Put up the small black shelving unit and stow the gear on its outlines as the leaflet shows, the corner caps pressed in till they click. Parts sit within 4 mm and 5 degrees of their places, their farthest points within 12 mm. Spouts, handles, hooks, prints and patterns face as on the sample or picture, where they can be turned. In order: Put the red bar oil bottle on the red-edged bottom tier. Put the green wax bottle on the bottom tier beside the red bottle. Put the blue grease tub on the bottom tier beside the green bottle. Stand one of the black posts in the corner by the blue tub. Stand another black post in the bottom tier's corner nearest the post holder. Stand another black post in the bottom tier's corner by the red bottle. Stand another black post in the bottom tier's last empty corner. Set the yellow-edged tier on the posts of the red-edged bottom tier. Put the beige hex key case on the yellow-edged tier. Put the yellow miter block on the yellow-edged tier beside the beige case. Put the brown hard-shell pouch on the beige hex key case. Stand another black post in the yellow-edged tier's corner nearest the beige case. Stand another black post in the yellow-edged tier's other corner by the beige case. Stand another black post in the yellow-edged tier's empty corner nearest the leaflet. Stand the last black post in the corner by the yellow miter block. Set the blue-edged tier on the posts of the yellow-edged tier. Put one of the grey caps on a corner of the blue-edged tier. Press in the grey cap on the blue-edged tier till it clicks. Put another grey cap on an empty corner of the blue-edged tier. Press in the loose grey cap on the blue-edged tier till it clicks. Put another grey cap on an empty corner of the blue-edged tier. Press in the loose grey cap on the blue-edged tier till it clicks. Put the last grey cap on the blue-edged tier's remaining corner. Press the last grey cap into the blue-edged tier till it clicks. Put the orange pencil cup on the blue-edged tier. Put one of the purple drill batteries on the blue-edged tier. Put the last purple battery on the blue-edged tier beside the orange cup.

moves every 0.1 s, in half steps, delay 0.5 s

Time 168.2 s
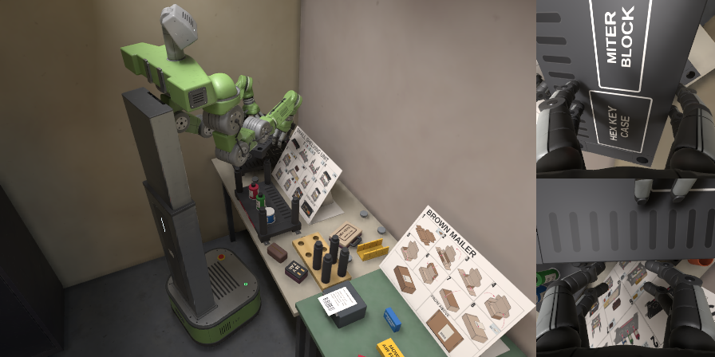C539 R506762658476596511545501590055t518464646i518535647m482535646r482465646e479703586 L472759685518598492411519541126t519574646i518428647m482428647r482573646e411730641

hold
L511492488
Rt501502500 Lr500478506
Rt501502501i500502501 Lt500476505
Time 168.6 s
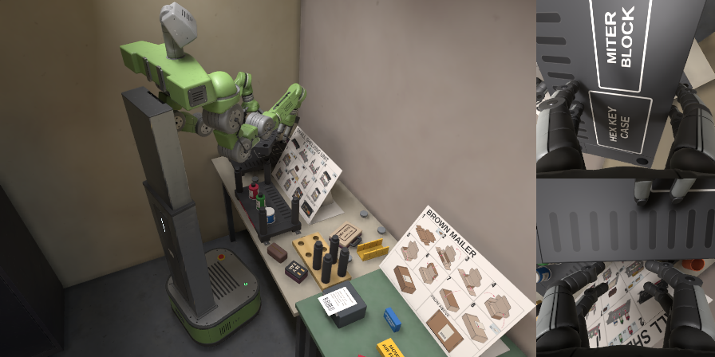C539 R509755657475596507533501594055t518464646i518535647m482535646r482465646e482700588 L473753680518598493407519531126t518574646i518428647m482428647r482573646e409725638

Lt500475505r500477506
B499499500
Rt501501500i500501500 B498497501
Lt501475505r500477505 B497495501
B496494502
Lr500477505 B495494501
